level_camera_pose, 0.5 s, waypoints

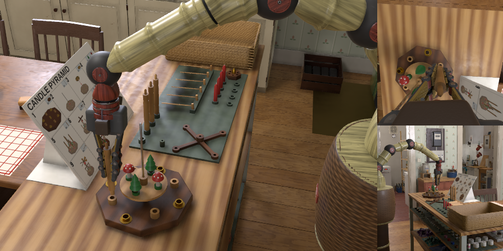R -190 767 899, -1 99 -13, -99 0 13, 16. Base. Camera 907, 1 57 82, 100 -2 0
R453692475499599487401500513016 B500500500

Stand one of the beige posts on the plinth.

R452694474499599487401500513000 B500500501
